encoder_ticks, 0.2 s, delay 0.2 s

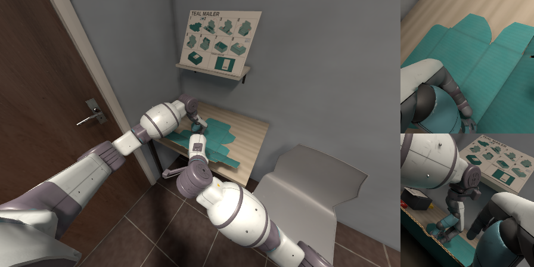R joints 53 13 -65 125 -27 -85 55, 592 157 935, 55 10 -83, 82 14 56, 35, tips 21 20 154, 22 96 155, 9 54 93. L joints 71 35 -44 83 56 -85 -9, 775 235 808, -29 23 -93, -71 60 37, 0, tips 22 -44 153, 24 -71 154, 8 -55 93. Torso joints 460. Base. Head 18 44. Camera 202 24 1423, 69 22 -69, 30 -95 0
2654,2197,1314,3472,1736,1080,2674,35,21,20,154,22,96,155,9,54,93,2857,2445,1552,2990,2685,1083,1940,0,22,-44,153,24,-71,154,8,-55,93,460,0,0,2048,2248,2546

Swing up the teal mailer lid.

2573,2243,1229,3496,1580,1109,2750,33,20,22,153,22,95,155,9,54,93,2854,2442,1546,2981,2678,1089,1938,11,22,-44,153,20,-97,158,8,-54,93,460,0,0,2048,2248,2546
